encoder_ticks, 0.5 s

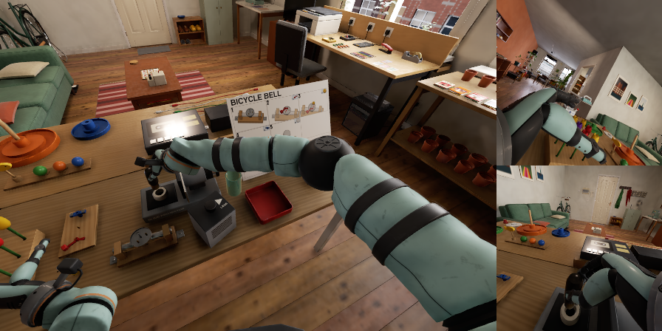R joints 94 10 -85 64 -136 39 -92, 557 223 155, -10 60 -79, 99 17 0, 20, tips 14 23 104, 16 56 105, 3 55 105. L joints -15 16 -11 139 69 98 -68, 329 411 209, 86 51 -9, 47 -83 -29, 81, tips 13 10 103, 18 -89 104, 3 -89 105. Torso joints 226. Base. Head -6 38. Camera 154 -7 590, 68 -8 -72, -10 -99 2
3114,2167,1078,2777,504,2486,998,20,14,23,104,16,56,105,3,55,105,1874,2234,1920,3631,2831,3167,1272,81,13,10,103,18,-89,104,3,-89,105,226,0,0,2048,1980,2480

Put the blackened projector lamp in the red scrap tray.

3187,2293,1099,2929,555,2552,986,6,13,40,99,17,43,101,4,49,103,1874,2233,1919,3632,2830,3166,1271,81,13,10,103,18,-89,104,3,-89,105,226,0,0,2048,1980,2480
